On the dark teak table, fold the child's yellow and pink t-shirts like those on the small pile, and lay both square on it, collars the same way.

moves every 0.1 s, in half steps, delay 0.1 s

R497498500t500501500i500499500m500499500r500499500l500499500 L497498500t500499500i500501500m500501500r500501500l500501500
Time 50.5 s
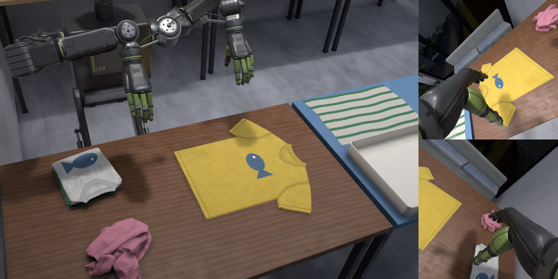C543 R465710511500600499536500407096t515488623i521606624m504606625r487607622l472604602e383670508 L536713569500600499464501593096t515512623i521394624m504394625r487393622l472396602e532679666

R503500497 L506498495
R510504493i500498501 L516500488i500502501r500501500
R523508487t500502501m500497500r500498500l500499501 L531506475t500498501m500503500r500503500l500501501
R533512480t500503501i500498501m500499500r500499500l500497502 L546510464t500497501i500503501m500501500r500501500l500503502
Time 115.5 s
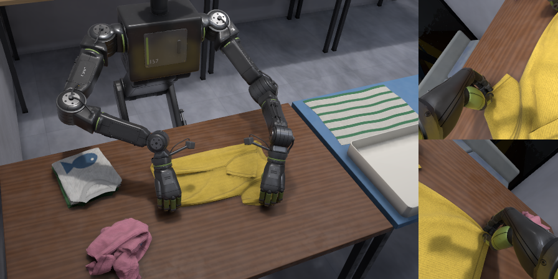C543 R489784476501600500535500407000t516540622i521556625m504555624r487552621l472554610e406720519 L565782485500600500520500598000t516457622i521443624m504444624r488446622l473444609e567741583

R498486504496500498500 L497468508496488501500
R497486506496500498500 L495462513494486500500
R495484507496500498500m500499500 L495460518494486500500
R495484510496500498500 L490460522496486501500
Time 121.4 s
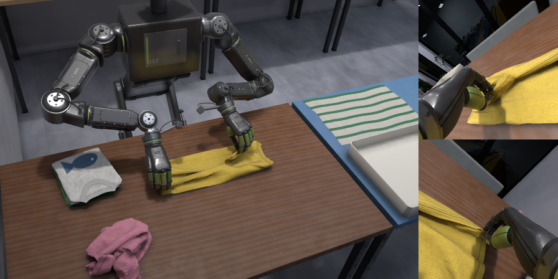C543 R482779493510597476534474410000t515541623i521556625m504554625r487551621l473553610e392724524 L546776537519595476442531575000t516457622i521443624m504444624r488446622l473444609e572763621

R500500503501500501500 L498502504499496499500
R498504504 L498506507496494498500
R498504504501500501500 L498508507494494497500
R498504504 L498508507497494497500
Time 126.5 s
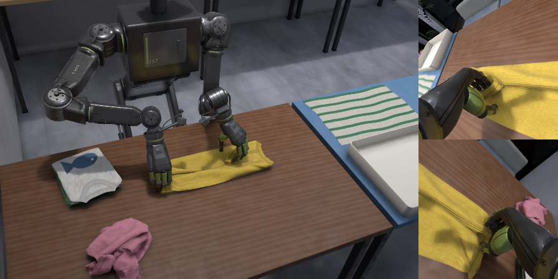C543 R479780503496599511535512407040t515519624i521574625m504575625r487575622l472577610e395718521 L537777532491599506418489556050t515486624i521421625m504421625r487420622l472418609e521776602

R501492499499500499500 L497500511497518497500e534506520
R503490497 L495500513497520497500e540506520
R501490499 L495500513497522497500e532508523
R503488500 L495500513496522496500e519508524
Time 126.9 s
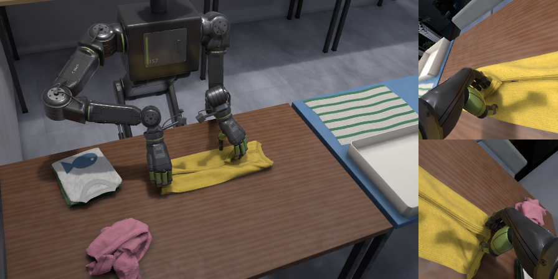C543 R480778502496599511535511407040t515519624i521574625m504575625r487575622l472577610e395717521 L536778534494600505426492567050t515486624i521421625m504421625r487420622l472418609e528777606

R501488501 L495500513494520497500e513508523
R501488501 L494500514496520498500e513506523
R500486500499500499500 L494498514497520497500
R501486501 L492498515497522497500
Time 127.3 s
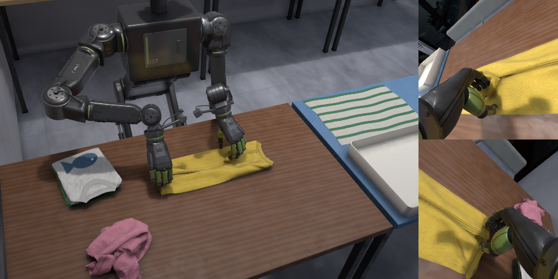C543 R480776502496599511535511407040t515519624i521574625m504575625r487575622l472577610e395716521 L535778536497600503438496578050t515486624i521421625m504421625r487420622l472418609e531779611

R500486503497500500500 L489500515497522500500e526502522
R501484504 L488500516497520500500e540498520
R501482504 L488500516497520500500e547496519
R501482504e500486497 L488500516497522500500e544494519
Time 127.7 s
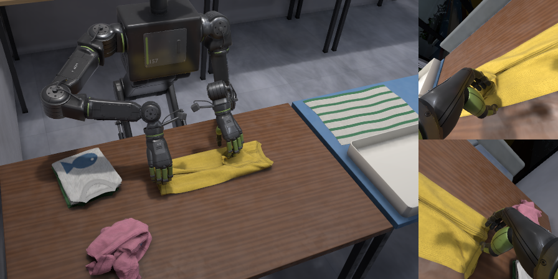C543 R480773502497600509535510407040t515519624i521574625m504575625r487575622l472577610e395715521 L532778539499600501451499587050t515486624i521421625m504421625r487420622l472418609e539779616

R500480503 L489498515499522499500e533494519
R501480504499500499500 L491498514499522499500e523496519
R501484507 L495496513497520500500
R501484507497500500500 L497492511496520501500
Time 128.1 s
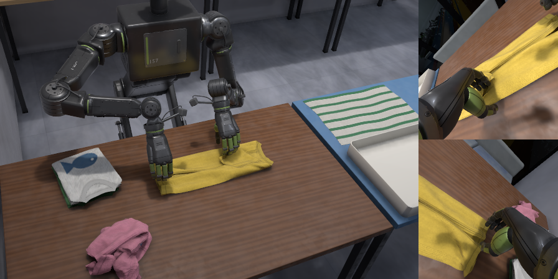C543 R480770502497600509535509407040t515519624i521574625m504575625r487575622l472577610e395713521 L530778542500600500464500593050t515486624i521421625m504421625r487420622l472418609e544778619

R501482507497500500500 L498488510494522500500
R502482509497500500500 L500486508496522498500
R504482510497498500500 L501484504497520500500
R505480512499496499500 L504482502497518500500t501498500r500501500l500501500
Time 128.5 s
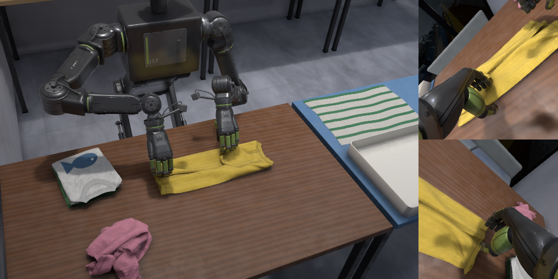C543 R480767503498600507535507407040t515519624i521574625m504575625r487575622l472577610e395711521 L530777544501600497480503598050t515486624i521421625m504421625r487420622l472418609e548777623

R502480511499496499500 L508480500497518500500t500499500i500501500m500501500
R501480513497496500500 L513478499497518500500i500500501m501500500
R502482514497496500500 L519476497499516501500t500495500i500502500m500501500
R505482517499496499500 L522472494499516501500t500499500i500501500r500501500l500501500
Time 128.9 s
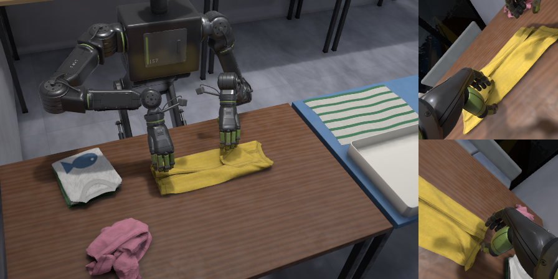C543 R481762506498600505538505408040t515519624i521574625m504575625r487575622l472577610e395709520 L532772543500600495495505600048t515485624i521421626m504421625r487421622l472419609e554775622

R505480517500494500500 L524470494499518499500t500495500i500503500m500502500
R505480517500494500500 L527468491499518499500t500501500i500501500m500501500r500501500
R505480517499496499500 L529468490499516501500m500501500
R504482516497498500500 L529470490499514501500
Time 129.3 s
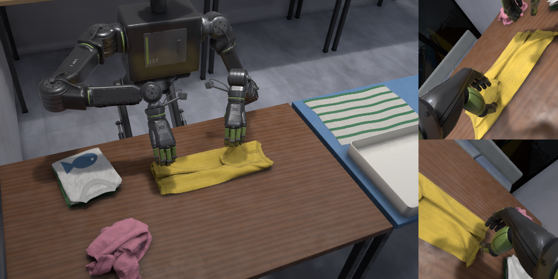C543 R482759509498600505541505409040t515519624i521574625m504575625r487575622l472577610e395708520 L537767541500600494507506600043t515481624i521424625m504422625r488422622l472420609e559772619

R502486511497498500500 L523476493497512500500
R502492509500498500500 L514482495499508499500
R500494506 L507490499
hold
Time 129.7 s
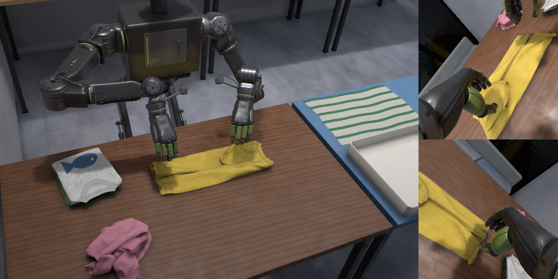C543 R483756511498600504543504410040t515519624i521574625m504575625r487575622l472577610e396707520 L542761539499600493516507598045t515483624i521423625m504423625r488422622l472420609e563768616

L499498501
hold
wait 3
R499500501
hold
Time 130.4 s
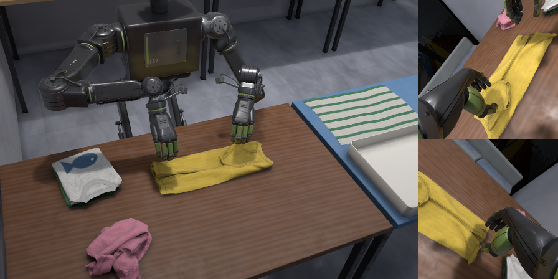C543 R483756511498600504543504410040t515519624i521574625m504575625r487575622l472577610e396707520 L542761539499600493516507598045t515483624i521423625m504423625r488422622l472420609e563768616

R499498501
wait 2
L507498499499504501500r500501500l500501500
L516498496499510501500t500499500i500501500
L527500494499516501500m500501500
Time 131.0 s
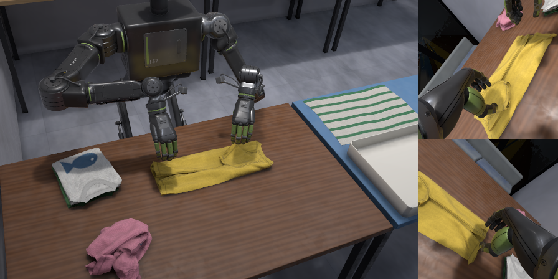C543 R483756511498600504543504410040t515519624i521574625m504575625r487575622l472577610e396707520 L543761539498600493518507598045t515483624i521423625m504423625r488422622l472420609e564768617

L534500493499522501500m500501500r500501500l500501500
L537500490499526499500t500495500i500502500m500501500
L540502488499528499500t500499500i500501500r500501500
L540502488499530501500t500496500i500503500m500501500
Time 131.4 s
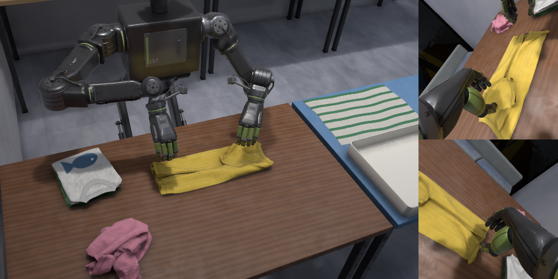C543 R483756511498600504543504410040t515519624i521574625m504575625r487575622l472577610e396707520 L551762537497600493535508593041t515480624i521425625m504424625r488423622l472421609e569764617

L540502491497530503500t500501500i500501500m500500501r500501500l500501500
L536504492496528501500i500499500m500501500
L534504490497528500500i500499500m500502500r500501500l500502500
L532504490499528501500r500501500
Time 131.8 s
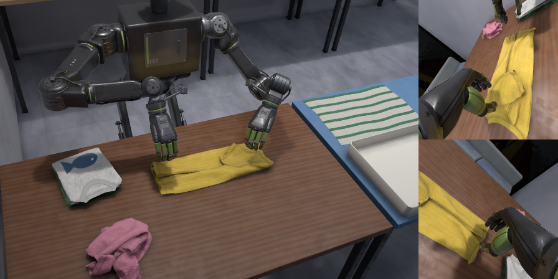C543 R483756511498600504543504410040t515519624i521574625m504575625r487575622l472577610e396707520 L558763534494600492553510584040t515480624i521426625m504424626r488424622l472422609e572761617

L529506490499528501500m500501500r500501500
L529508490499530499500t500499500i500501500
L527510491499530499500r500501500
L526514493500528500500t501495500i500503500m500502500
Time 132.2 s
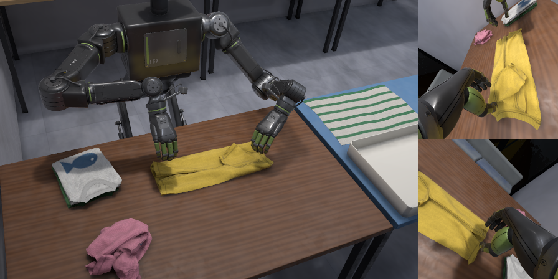C543 R483756511498600504543504410040t515519624i521574625m504575625r487575622l472577610e396707520 L566765532492599493572511568039t515481624i521426625m504426625r488425622l472424609e576756611

L526516493500528500500t501500500i501500500m500501500r500501500l501501500
L523520493499530501500t500496500i500502500m500502500
L522522491499530501500t500501500i499500500r500501500
L519522494500526500500i499500500l500501500
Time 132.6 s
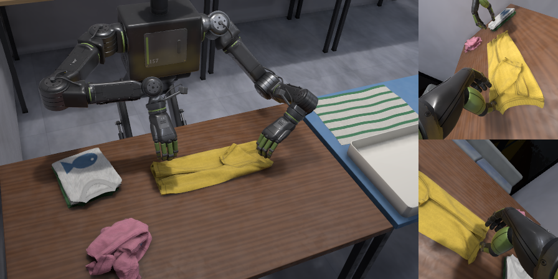C543 R483756511498600504543504410040t515519624i521574625m504575625r487575622l472577610e396707520 L571768530490599494584512553036t515478624i521427625m504427625r488426622l473424609e577753607

L514518495499522499500
L510514496499518499500
L506508497500512500500i501500500
L503504500500506500500
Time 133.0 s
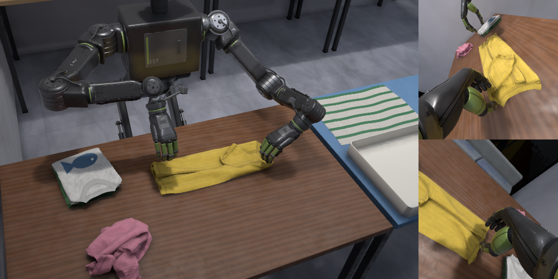C543 R483756511498600504543504410040t515519624i521574625m504575625r487575622l472577610e396707520 L575773528488599496592512537036t515479624i520427625m504428625r488427622l472425609e577748601

hold
hold
hold
hold
R500500503501500499500
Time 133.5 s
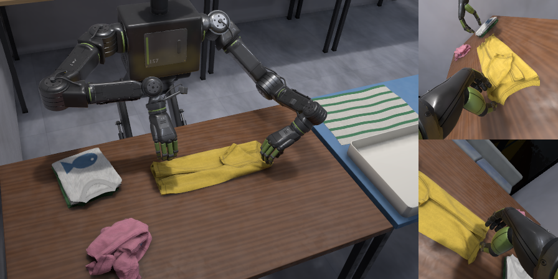C543 R483756511498600504543504410040t515519624i521574625m504575625r487575622l472577610e396707520 L575774528488599496593512535036t515479624i521427625m504428625r488427622l472425609e577748601

R500502506504500499500
R501502510509502498500
R504504513512504495500e500498500
R504506516516506494500e500494500
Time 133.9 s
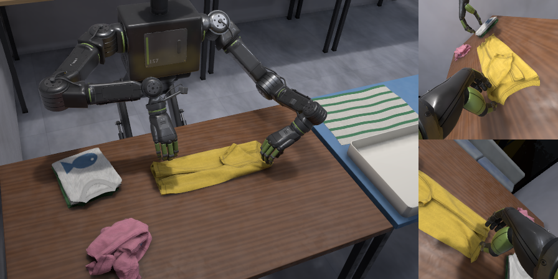C543 R484757513501600510542509410040t515519624i521574625m504575625r487575622l472577610e396707520 L575774528488599496593512535036t515479624i521427625m504428625r488427622l472425609e577748601

R503506519520508495500e500496500 L499496501e503494500
R506504524524510494500e503502500
R510504526526512493500e504498499
R511508530530514491500e501496499
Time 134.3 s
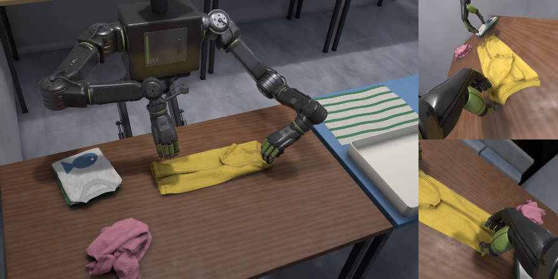C543 R486759518506596526536522409040t515519624i521574625m504575625r487575622l472577610e396706520 L575774528488599496593512535036t515479624i521427625m504428625r488427622l472425609e577747601

R513502535534516490500e500500500
R514494533536518489500e503498500
R517494536539520489500e497498500
R518492538543522488500e503500500
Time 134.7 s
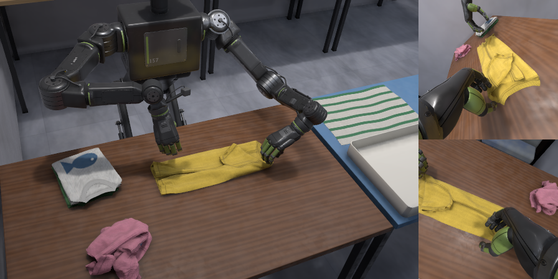C543 R490759527519585550526545414040t515519624i521574625m504575625r487575622l472577610e396706520 L575774528488599496593512535036t515479624i521428625m504428625r488427622l472425609e577748601

R525480537546526488500e501494499
R528476537552530488500e504498499
R532466535556534487500e504498499
R537460531557538486500e500502500
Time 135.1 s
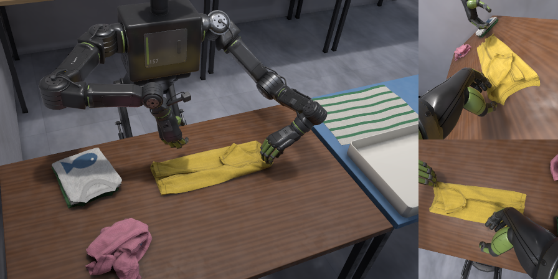C543 R497753535540558571514573433040t515519624i521574625m504575625r487575622l472577610e396705520 L575774528488599496593512535036t515479624i521428625m504428625r488427622l472425609e578748601

R543448526563544486500e497502500
R550434516570550485500e500502500
R558426510579556485500e504504499
R561414499590562486500e504506499
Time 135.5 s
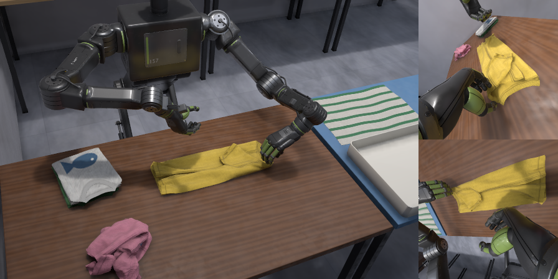C543 R508740539567520571506595468040t515519624i521574625m504575625r487575622l472577610e396705520 L575774528488599496593512535036t515479624i521427625m504428625r488427622l472425609e577748601

R559410487598566489500e500514500
R551412473600564490500e503518500
R541420465601558492500e503516500
R533434459605554493500e499522501
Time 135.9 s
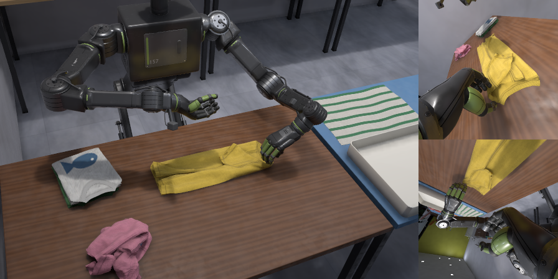C543 R521720533593475527514592536040t515519624i521574625m504575625r487575622l472577610e397707520 L575774528488599496593512535036t515479624i521427625m504428625r488427622l472425609e578748601

R525440456606550495500e501524501
R516452453609546495500
R508464452611540494500
R499472452612536490500
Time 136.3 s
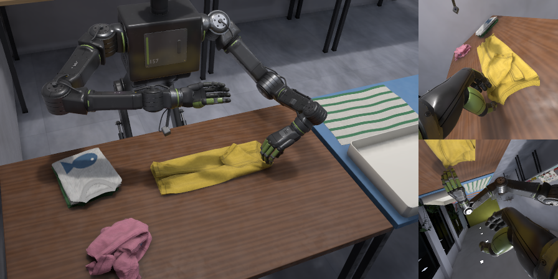C543 R527707519590477462544530585040t515519624i521574625m504575625r487575622l472577610e397711520 L575774528488599496593512535036t515479624i521428625m504428625r488427622l472425609e577748601

R497484452614534488500
R492492453615532487500e503526503
R488500457617530486500
R482506460616528481500
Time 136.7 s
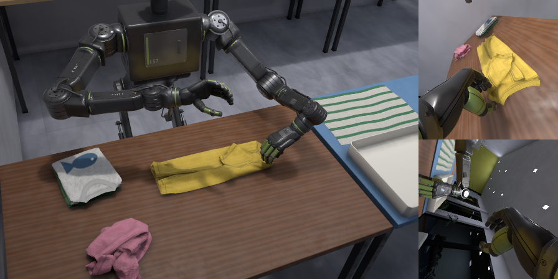C543 R525707507576517437563455563040t515519624i521574625m504575625r487575622l472577610e397716521 L575774528488599496593512535036t515479624i521428625m504428625r488427622l472425609e578748601

R480516464614528480500e501524504
R479524468613530478500e501520504
R477528469609532477500e501522504
R474538475610534475500e504524504
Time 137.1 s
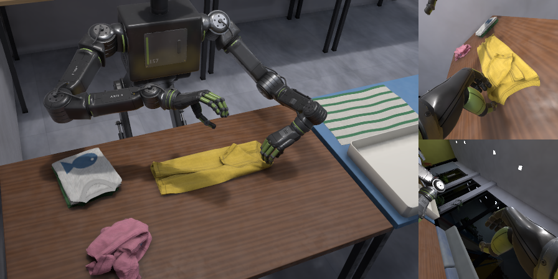C543 R521714500569555452558419491040t515519624i521574625m504575625r487575622l472577610e397721522 L575774528488599496593512535036t515479624i521427625m504428625r488427622l472425609e577748601

R473548482611538477500e504524504
R471560489611542482500e508520503
R471570504599540496500
R480574526576526515500
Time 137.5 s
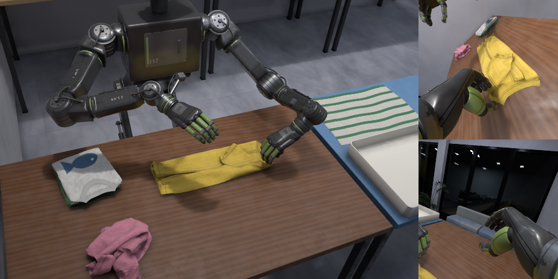C543 R515728499567573485534452419040t515519624i521574625m504575625r487575622l472577610e399726522 L575774528488599496593512535036t515479624i521428625m504428625r488427622l472425609e577748601

R491570546548504535500e530504494
R499558558523480546500e536500492
R503542560506462546500e533494492
R503526554494454538500e531492493
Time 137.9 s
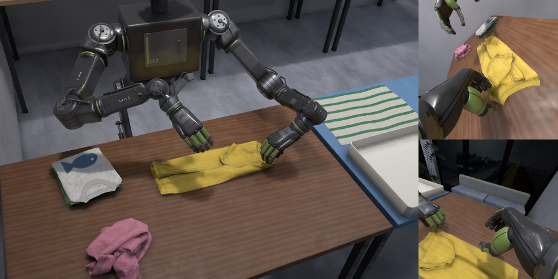C543 R513741509546589507547482414040t515519624i521574625m504575625r487575622l472577610e404726521 L575774528488599496593512535036t515479624i521427625m504428625r488427622l472425609e577748601

R502514547489454532500e526490493
R501510543489454526500e524488494
R502508538489454524500e522488494
R501504534488456519500e523490495
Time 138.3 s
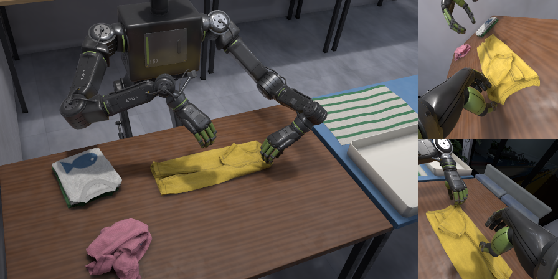C543 R513745519520597512577492437040t515519624i521574625m504575625r487575622l472577610e410724520 L575774528488599496593512535036t515479624i521428625m504428625r488427622l472425609e577748601

R500502533489460515500e519494497
R499500531491462514500
R499500528491464511500
R499500525492466510500
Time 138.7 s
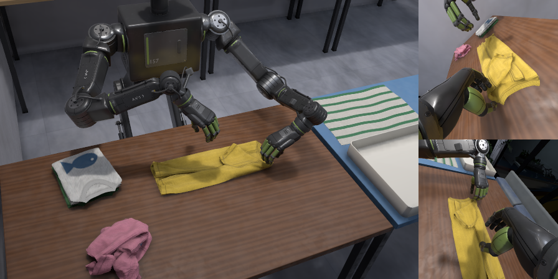C543 R513746526505600508593498464040t515519624i521574625m504575625r487575622l472577610e414722519 L575774528488599496593512535036t515479624i521428625m504428625r488427622l472425609e577748601

R499500523494468508500
R499496520493472507500
R498496518494476505500
R498498515496478504500
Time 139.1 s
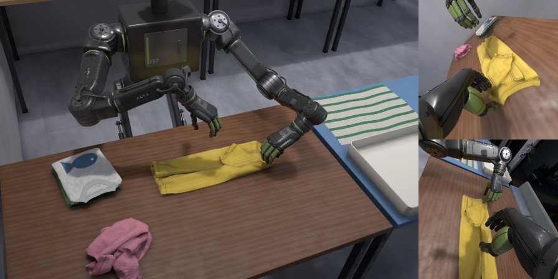C543 R513746531497600503599503488040t515519624i521574625m504575625r487575622l472577610e418720518 L575774528488599496593512535036t515479624i521427625m504428625r488427622l472425609e577748601

R497498511497482503500
R497496511497486503500
R497496508499490501500
R497498506499492501500
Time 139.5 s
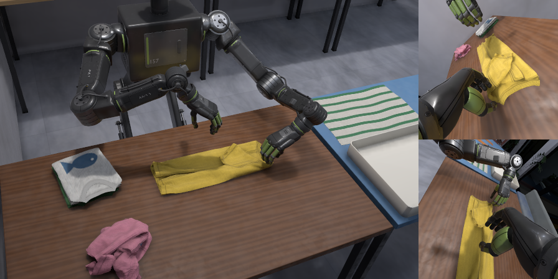C543 R512746533495600500600505499040t515519624i521574625m504575625r487575622l472577610e419719518 L575774528488599496593512535036t515479624i521427625m504428625r488427622l472425609e577748601

R497498503
hold
hold
R511500506
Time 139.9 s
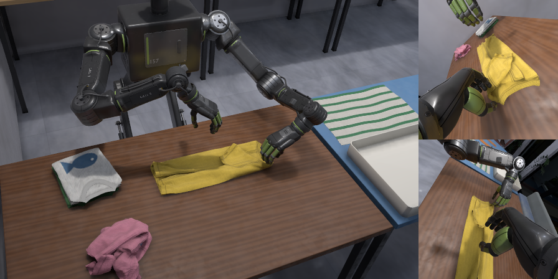C543 R512746533494600500600506501040t515519624i521574625m504575625r487575622l472577610e419719518 L575774528488599496593512535036t515479624i521428625m504428625r488427622l472425609e577748601

R524504511500496500500m500499500r500499500
R540510517500494500500
R554514521500494497500t500501500l500499500
R564518526500492497500i500499500
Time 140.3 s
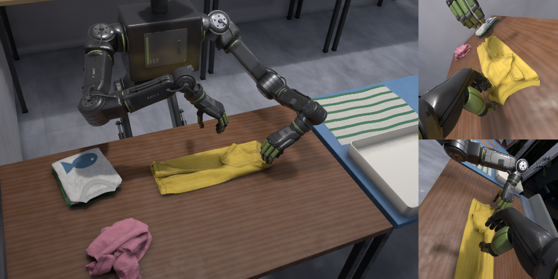C543 R521749536495600500600505505040t515519624i521574625m504574625r487574622l472577610e428720519 L575774528488599496593512535036t515479624i521427625m504428625r488427622l472425609e577748601

R568522527500490500500i500500501
R569526529500490500500i500499500
R568528527499492499500t500501500r500499500
R565530527499492499500m500499500
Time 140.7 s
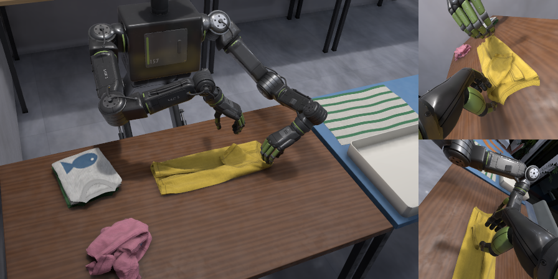C543 R537755542494600499599506512038t515520624i521573625m504574625r487574622l472576610e443722523 L575774528488599496593512535036t515479624i521427625m504428625r488427622l472425609e577748601

R564532528500490500500
R565532527501490499500e561492525
R564534526500490497500e554472521
R561536525499492499500e555472525
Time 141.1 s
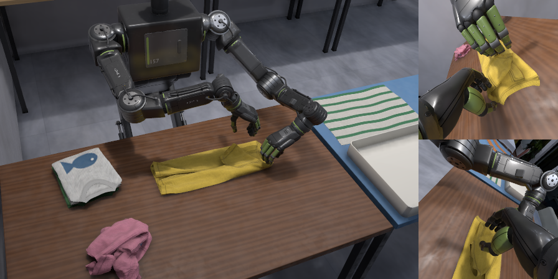C543 R551763548494600499598506520037t515521624i521573625m504573625r487573622l472576610e456720529 L575774528488599496593512535036t515479624i521427625m504428625r488427622l472425609e577748601

R560540524499492499500e557480532
R554542521500492497500e553500538
R547538516500494497500
R533530513499496499500
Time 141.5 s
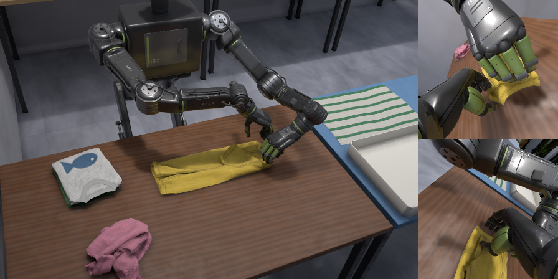C543 R563771552494600499597506525037t515521624i521573625m504573625r487573622l472576610e465719534 L575774528488599496593512535036t515479624i521428625m504428625r488427622l472425609e577748601

R521520511499496499500
R510508508
hold
hold
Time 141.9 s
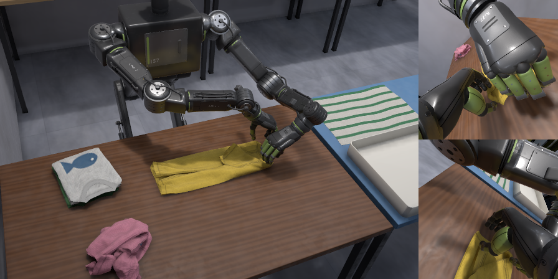C543 R567775554495600498596506527037t515521624i521573625m504573625r487573622l472576610e471721540 L575774528488599496593512535036t515479624i521428625m504428625r488427622l472425609e577748601

R497498500
hold
hold
R496502501 L497502500
R493508501 L496508501
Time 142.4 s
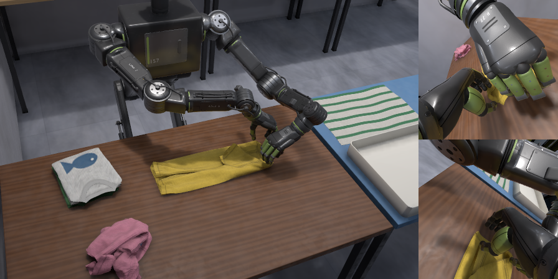C543 R567775554495600498596505527037t515521624i521573625m504573625r487573622l472576610e471721540 L575774528488599496593512535036t515479624i521427625m504428625r488427622l472425609e577748601

R492516500 L496518501
R492520500 L494522500
R492522500 L494524500
R492522500 L494524500m500499500
